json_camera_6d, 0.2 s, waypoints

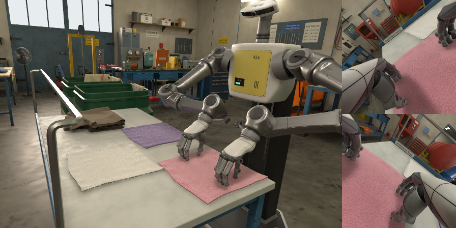R 92 172 943, -6 97 25, -83 9 -54, 51, tips 13 17 134, 25 84 136, 7 85 135, -11 85 131. L 200 220 785, -6 97 25, 84 -9 54, 52, tips 13 -17 134, 25 -85 135, 7 -85 135, -12 -86 131. Base. Camera 1236, 4 -96 -26
{"right": {"position": [0.092, 0.172, 0.943], "rotation": [0.548, 0.244, -0.801, -0.835, 0.093, -0.543], "gripper": 0.051, "thumb": [0.013, 0.017, 0.134], "index": [0.025, 0.084, 0.136], "middle": [0.007, 0.085, 0.135], "ring": [-0.011, 0.085, 0.131]}, "left": {"position": [0.200, 0.220, 0.785], "rotation": [-0.546, -0.242, 0.802, 0.836, -0.093, 0.541], "gripper": 0.052, "thumb": [0.013, -0.017, 0.134], "index": [0.025, -0.085, 0.135], "middle": [0.007, -0.085, 0.135], "ring": [-0.012, -0.086, 0.131]}, "base": [0.000, 0.000, 0.000]}

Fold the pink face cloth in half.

{"right": {"position": [0.092, 0.173, 0.943], "rotation": [0.545, 0.245, -0.802, -0.837, 0.106, -0.537], "gripper": 0.051, "thumb": [0.013, 0.017, 0.134], "index": [0.025, 0.084, 0.136], "middle": [0.007, 0.084, 0.135], "ring": [-0.011, 0.085, 0.131]}, "left": {"position": [0.199, 0.222, 0.785], "rotation": [-0.546, -0.242, 0.802, 0.836, -0.093, 0.541], "gripper": 0.051, "thumb": [0.014, -0.017, 0.134], "index": [0.025, -0.085, 0.135], "middle": [0.007, -0.084, 0.135], "ring": [-0.012, -0.086, 0.131]}, "base": [0.000, 0.000, 0.000]}
